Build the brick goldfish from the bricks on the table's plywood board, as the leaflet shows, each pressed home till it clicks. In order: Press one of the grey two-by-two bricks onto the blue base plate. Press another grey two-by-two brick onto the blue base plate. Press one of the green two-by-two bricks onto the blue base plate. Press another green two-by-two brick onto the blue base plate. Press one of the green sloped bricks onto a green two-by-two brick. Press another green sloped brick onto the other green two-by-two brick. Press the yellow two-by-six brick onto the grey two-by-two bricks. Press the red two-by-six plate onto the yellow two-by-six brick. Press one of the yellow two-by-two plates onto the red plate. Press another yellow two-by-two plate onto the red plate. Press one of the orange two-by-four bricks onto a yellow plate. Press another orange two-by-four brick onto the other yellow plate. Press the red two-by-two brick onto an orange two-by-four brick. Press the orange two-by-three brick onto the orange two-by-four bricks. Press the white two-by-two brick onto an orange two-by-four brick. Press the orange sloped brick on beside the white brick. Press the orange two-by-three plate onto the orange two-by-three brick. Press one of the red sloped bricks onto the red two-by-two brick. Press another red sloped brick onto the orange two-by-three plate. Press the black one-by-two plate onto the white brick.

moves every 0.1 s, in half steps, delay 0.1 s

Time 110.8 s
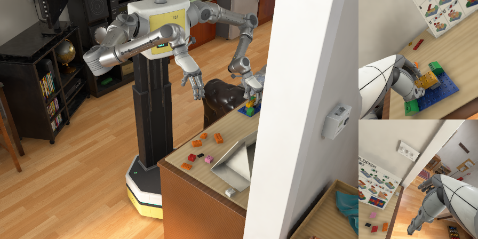C534 R515680575500600500554500416104t509490633i525612635m507613635r489613631e417655596 L608778708503600501428501570025t515470634i526429635m507429635r488453560e605692806

L497504501t503467487
L497504501t502467487
L499508502t502467487
L499512502t502467488
L498516504t502467488
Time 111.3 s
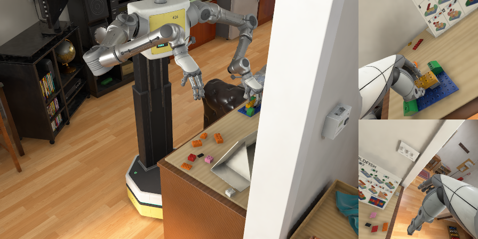C534 R514680575500600500554500416104t509490633i525612635m507613635r489613631e418655596 L608779708503600501428502570025t515471634i526429635m507429635r488453560e605693805

L498522504t502467487
L498526504t504466487m499516494
L498526504t504466487
L498522504t504466487i498516495
Lt504466487
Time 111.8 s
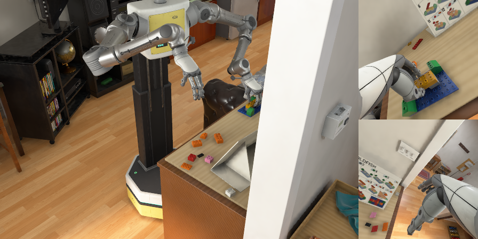C534 R514680575500600500554500416104t509490633i525612635m507613635r489613631e418655596 L608780708504600500429503570025t515471634i525430634m506429634r488453560e604694805

Lt504466487
Lt504466487
L498514504t502482495i499508498m500508497
L496504503t500499500i500500501m500501500
L496498503t500501500i500499500m500499500
L496496503
L496496503
